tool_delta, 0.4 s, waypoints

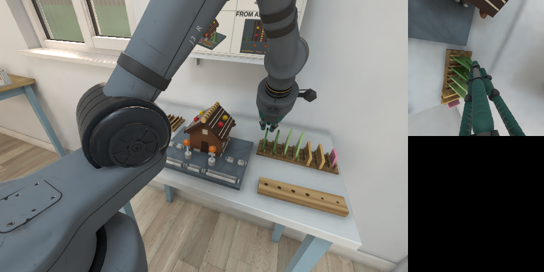R 229 330 554, 19 85 49, -64 -27 72, 18. Base. Camera 1248, 1 56 83, 100 -1 0

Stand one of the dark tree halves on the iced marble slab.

R499499517500500500500 B500500500
